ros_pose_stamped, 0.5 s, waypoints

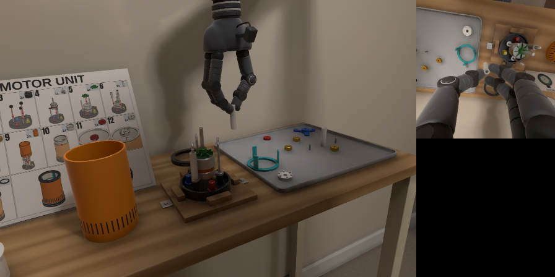R 563 -163 180, -1 -1 -100, 30 96 -1, 2, tips 0 -13 177, 15 15 178, -15 9 178. Base. Camera 163 308 307, 68 -66 -32, -71 -70 -7
pose: {position: {x: 0.5629, y: -0.1627, z: 0.1796}, orientation: {x: -0.150, y: -0.989, z: 0.004, w: 0.003}}
gripper: {position: 0.0019}
thumb: {thumb_x: 0.0000, thumb_y: -0.0128, thumb_z: 0.1766}
index: {index_x: 0.0152, index_y: 0.0148, index_z: 0.1783}
middle: {middle_x: -0.0152, middle_y: 0.0086, middle_z: 0.1776}
base: {forward: 0.0000, left: 0.0000, turn_left: 0.000}

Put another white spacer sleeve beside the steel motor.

pose: {position: {x: 0.5936, y: -0.0703, z: 0.2081}, orientation: {x: -0.307, y: -0.952, z: 0.002, w: 0.001}}
gripper: {position: 0.0000}
thumb: {thumb_x: 0.0000, thumb_y: -0.0096, thumb_z: 0.1754}
index: {index_x: 0.0152, index_y: 0.0109, index_z: 0.1769}
middle: {middle_x: -0.0152, middle_y: 0.0092, middle_z: 0.1775}
